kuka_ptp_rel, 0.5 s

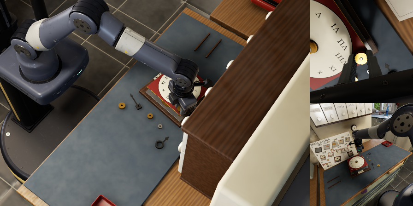R joints -13 51 56 0 73 -51, 620 133 82, 0 0 -100, 90 -43 0, 22. Torso joints 504. Base. Camera 991 -561 1478, -28 41 -87, 81 59 1

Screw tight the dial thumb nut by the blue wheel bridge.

PTP_REL {A1 -0.03, A2 -0.12, A3 0.25, A4 -0.05, A5 -0.29, A6 62.78}
GRIP(16.6)
